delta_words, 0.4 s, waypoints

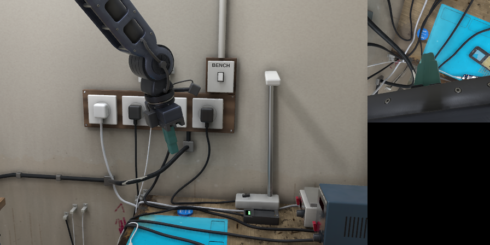R -25 299 961, 21 96 19, 46 8 -89, 0. Camera 1263, 0 24 97, 100 -1 0

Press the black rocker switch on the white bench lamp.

R right 162 down 59 away 34 tipaway 7 ccw 21 tipright 12
